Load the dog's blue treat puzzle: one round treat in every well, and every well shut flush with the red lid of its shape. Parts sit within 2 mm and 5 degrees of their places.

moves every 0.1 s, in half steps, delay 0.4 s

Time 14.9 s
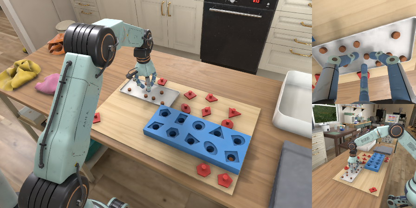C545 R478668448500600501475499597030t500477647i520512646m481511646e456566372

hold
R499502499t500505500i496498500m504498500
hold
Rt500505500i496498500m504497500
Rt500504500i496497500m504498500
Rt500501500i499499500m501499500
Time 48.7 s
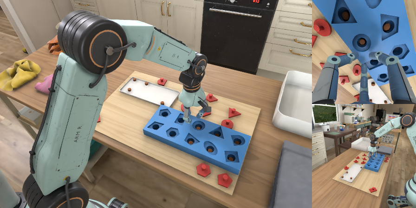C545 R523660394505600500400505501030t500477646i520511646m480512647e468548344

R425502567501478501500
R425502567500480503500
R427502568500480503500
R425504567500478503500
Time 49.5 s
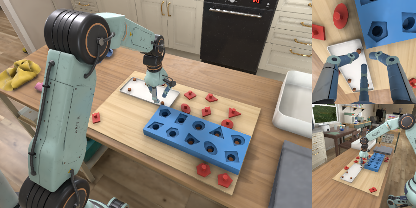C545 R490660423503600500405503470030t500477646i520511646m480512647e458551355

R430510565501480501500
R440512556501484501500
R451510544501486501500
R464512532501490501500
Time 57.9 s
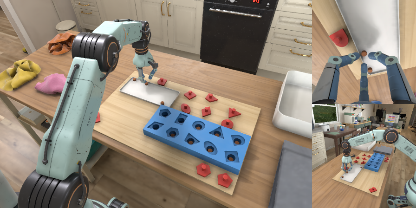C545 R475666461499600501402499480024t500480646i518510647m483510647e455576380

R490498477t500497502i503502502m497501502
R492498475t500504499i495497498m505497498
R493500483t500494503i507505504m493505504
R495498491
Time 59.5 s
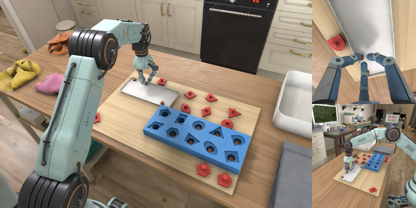C545 R475665457499600501402499480017t500483646i514508646m486508646e455572377

Rm498501501
hold
hold
hold
hold
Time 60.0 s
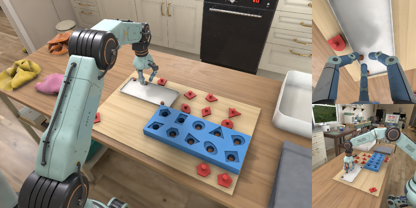C545 R475665457499600501402500480028t500478647i519511646m481511646e455572377

hold
R511500482t500505500i497498500m505497499
R522500462
R535498440t500505500i497498500m505497500
R547498423t500501500m501500500
R550498418t500505498i493496497m506496497
R549498419t500501500i498499500m501500500
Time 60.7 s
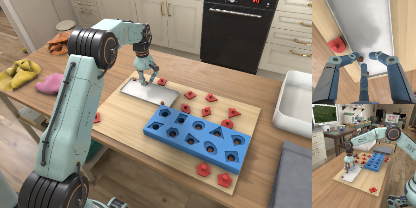C545 R477665454499600501402500481025t500480647i518511646m482510646e456571376

R541500429499500499500t500504498i495497498m506497498
R535500440t500508496i491495495m511494494
R527500455t500498501i501501501m498501501
R520498469
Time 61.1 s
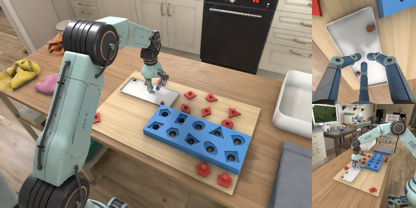C545 R487665438499600502402500480014t500485646i514508645m487507645e459562367

R509500484
hold
hold
hold
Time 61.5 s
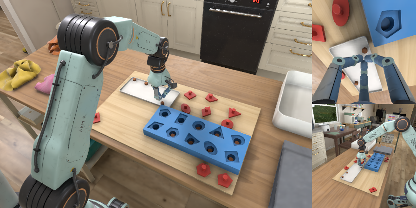C545 R494665426500600501402500481008t500487645i510506644m491505644e461556359

R500514500
R500526500
R501528501
R501520501
R505510509
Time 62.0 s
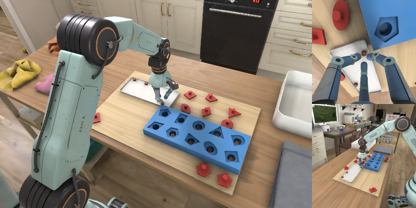C545 R495665425500600501402500481016t500483646i514508646m486508646e462555358

R507504517i502499501
R511500525i502498501
R511500525
R507500517
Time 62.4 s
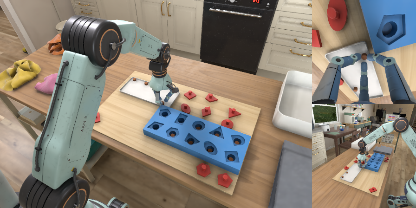C545 R495670425500600501402500481016t500483646i513509646m486508646e463557361

R504498510i499500499
R501488504
R500478500i499501500
R504474496
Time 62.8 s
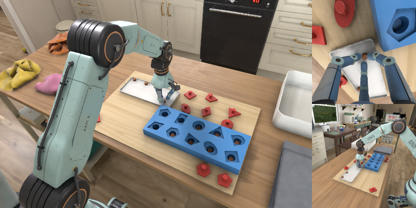C545 R497670430500600501402500481017t500483647i515508647m486508646e464560363

R510480494
R509490495
hold
hold
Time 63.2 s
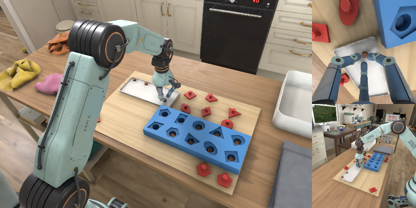C545 R497668431500600501402500481017t500483647i514508646m486508646e464560363

hold
R503516500t500494500i506503500m494503500
R507532502
R505534503
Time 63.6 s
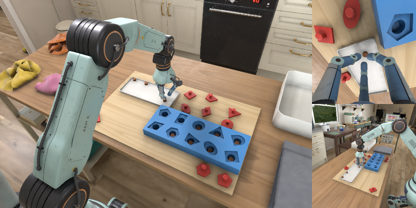C545 R499665430500600501402500481017t500483647i514509647m486508646e464559362

R501524501
hold
hold
R500500500
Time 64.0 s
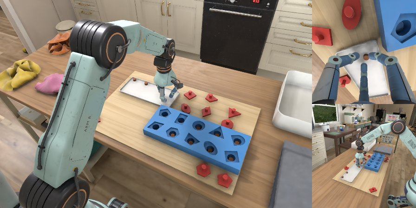C545 R500669430500600501402500481027t500478647i519511647m482510646e465561363

hold
Rt500505500i495497500m504498500
R500502500
R500504500t500505500i495497500
R500504500t500503500i497498500m504498500
Rt500501500i498499499m501499500
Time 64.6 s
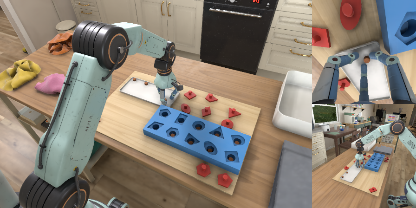C545 R500671430500600501402500481029t500477647i520512647m480511646e465562364

hold
R501498499
R505482493
R508464482
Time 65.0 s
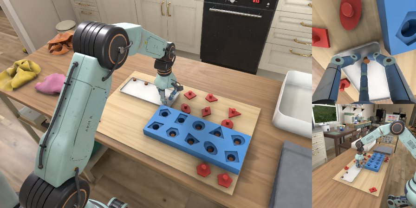C545 R500672430500600501402500481019t500483647i515509647m484509646e466562365

R518454460500506500500
R528452438499512499500
R534458424500518497500
R537470416500522497500
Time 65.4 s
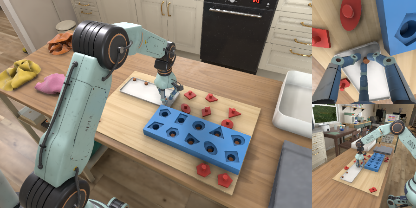C545 R500671430500600501402500481018t500483647i515508646m484509647e465561364

R538482413497526497500
R537494416497526497500
R533506425499524496500
R526516442499520496500
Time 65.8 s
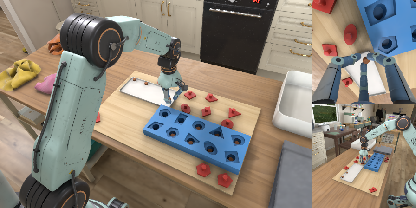C545 R506661418501600501401502489018t500483647i515508646m484509647e464553354

R516524464499514499500
R508526482499510499500
R502516493
hold
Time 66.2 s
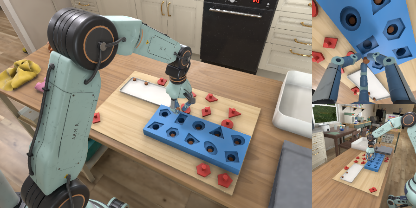C545 R514659400504600501400504507018t500483647i515508646m484509647e464547345

R500500500
hold
hold
hold
